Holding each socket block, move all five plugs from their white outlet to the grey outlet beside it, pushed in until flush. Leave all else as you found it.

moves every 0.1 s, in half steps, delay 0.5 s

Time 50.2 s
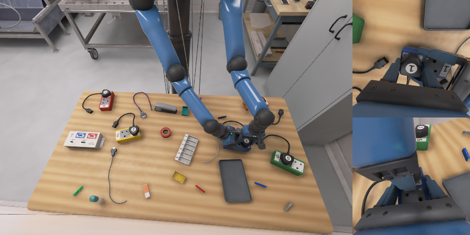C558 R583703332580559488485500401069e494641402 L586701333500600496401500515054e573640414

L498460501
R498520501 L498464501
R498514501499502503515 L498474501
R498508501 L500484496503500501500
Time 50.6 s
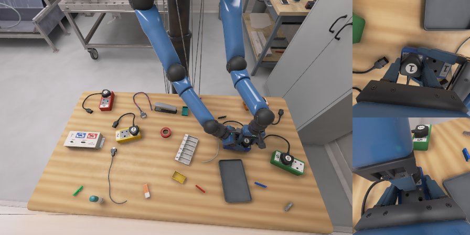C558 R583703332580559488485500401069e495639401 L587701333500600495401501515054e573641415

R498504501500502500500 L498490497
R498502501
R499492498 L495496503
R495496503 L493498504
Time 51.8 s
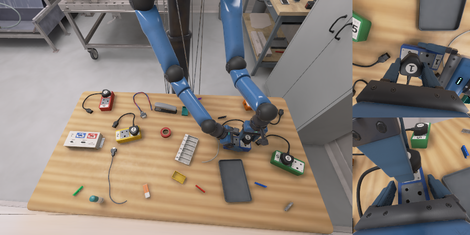C558 R577705334580559488485500401084e488648407 L583691333499600496401500515054e571642415

R498502501500498500460
L500500500
R500498500500500500460
R500498500500500500490
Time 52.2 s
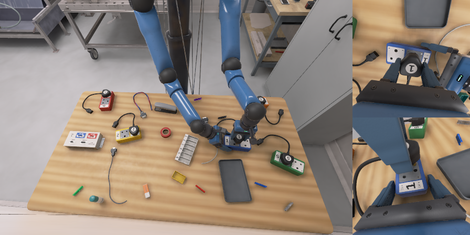C558 R566707335580559487484500401084e482653410 L573692335500600496401501515054e567644416

R500498500500500500490
R500498500500500500490
hold
hold
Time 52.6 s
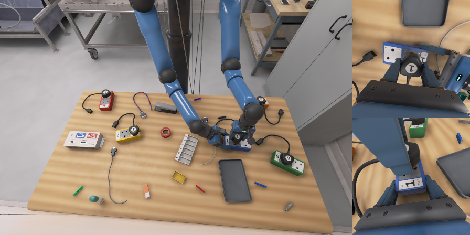C558 R566707335580559488485500401070e482653410 L572693335499600496401500515054e567644416

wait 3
R501498502
hold
hold
R500498500
hold
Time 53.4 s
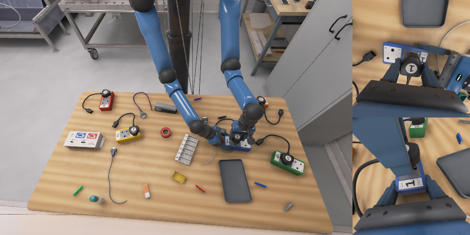C558 R566707335580559488485500401070e482652410 L572693335499600496401500515054e567644416

hold
R500500500 L500502500502500499500
R500502500 L503506501
R498502501 L502508499
L502512499
L500516500
L500520500
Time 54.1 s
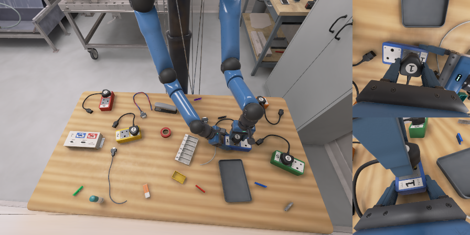C558 R566707335580559488485500401070e483652410 L572693335499600497401500515054e567643416

L498528501
L498532501
L499536503
R501502502500500500500 L501540502
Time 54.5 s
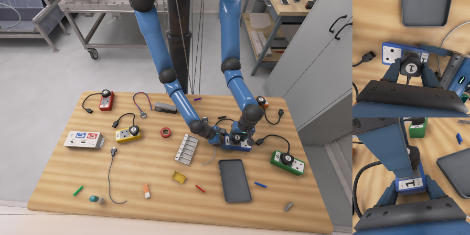C558 R566707335580559488485500401070e482652410 L573695335500600497401500515054e567643416

L501536502
L500532500
hold
L501528502
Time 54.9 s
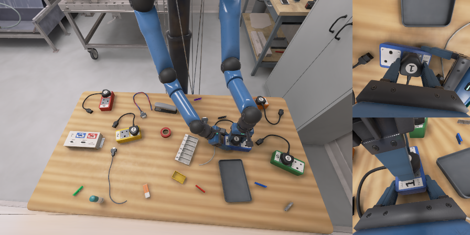C558 R566707335580559488485500401070e483652410 L573700335500600497401501515054e567643416

L499516503
L499504503
L498498501
L498494501
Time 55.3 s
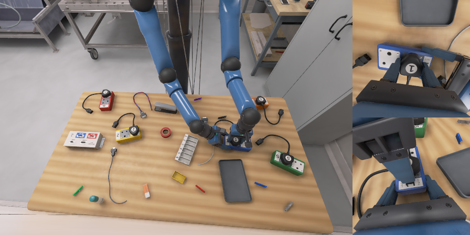C558 R566707335580559487484500401070e483652409 L573701335500600497401500515054e567643415

R500500500 L498496501
R500498500 L498500501500500500500
hold
hold
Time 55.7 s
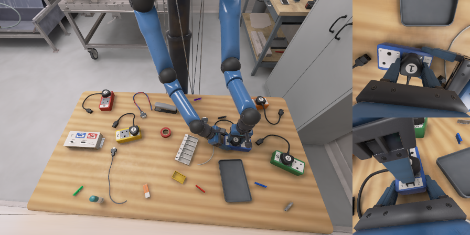C558 R566707335580559488485500401070e482653410 L573701335500600497401500515054e567644416

R500496500500500500512 L500500500500500500512
hold
hold
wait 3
R497496502 L501496502
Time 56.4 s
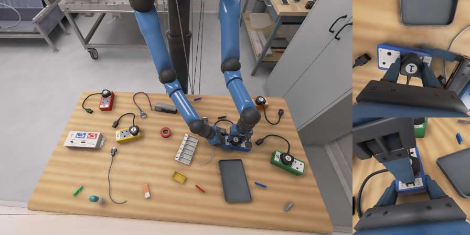C558 R566707335580559488485500401070e482653410 L573701335500600497401500515054e567644416

R492486503 L499488503
R474468504 L499472506
R450444508 L499454510
R429438512501500502500 L496450512498502501500
R413446512503500505500 L488460510496506505500
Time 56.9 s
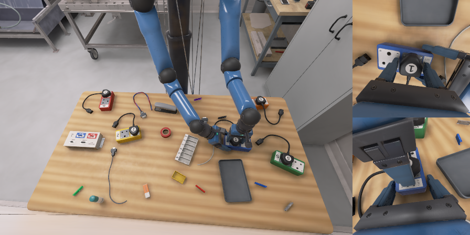C558 R566707335580559488485500401082e482653411 L573701335500600497401500515066e567644416

R407462509510502512484 L471478506490516511522
R408476504518506524500 L453494504481528519500
R415486497521510534500 L438502503472536527500
R427494489525516539500 L429504504468540527500
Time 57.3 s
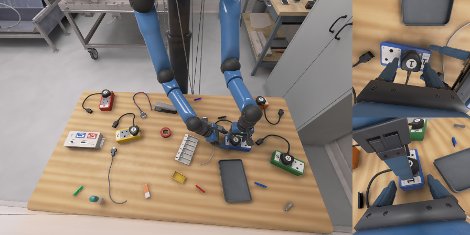C558 R558698336580559488485500401082e476658417 L573694336500600496401500515066e567645418

R438498485525522543500 L427502504465538527500
R445500480523528544500 L427500504463536528500
R448498478521534544500 L429496504462532526500
R453496478518538543500 L432490505461530525500
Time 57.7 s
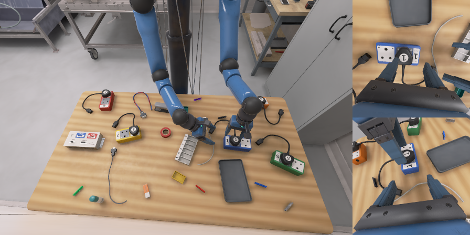C558 R538690338571570491480507402067e470660418 L564690337487598486405492531078e566651425

R457494480515542543500 L434486504460526523500
R460490482512546542500 L437484502459522521500
R471490488509542537500 L448484497464518518500
R481494493506532525500 L462488493475512513500
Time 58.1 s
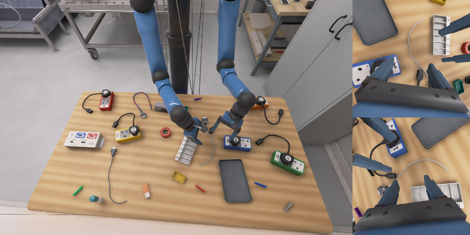C558 R524690334544590495459514410066e473655410 L548690338461587468421487560088e565659436

R491498496502518515500 L479494492486506509500
hold
R498498501 L498498501
R498498501500500500500
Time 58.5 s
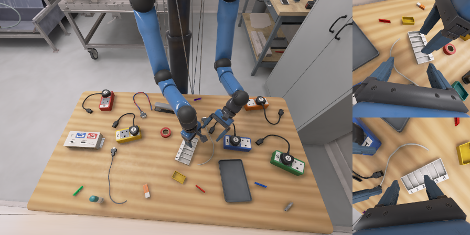C558 R515688330512599496429506430066e479649404 L534687339441567454436496577088e564663445

hold
B499499496
B496496485
B492493470
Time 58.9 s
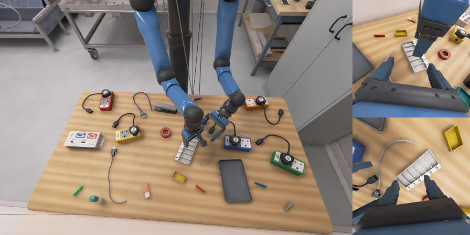C558 R513688329502600497421500439066e481647403 L530686338436559451439500579088e564664445

B488489456
B485486444
B483484436
B481484433
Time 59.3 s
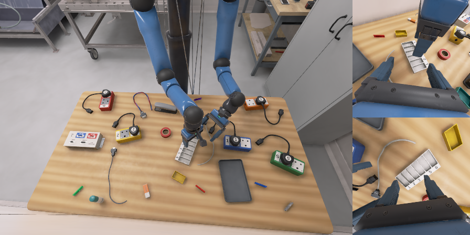C558 R511688329502600497420500440066e478647404 L528686338435559452440500580088e562664445

B481484433
B483486438
B486488447
B490490459
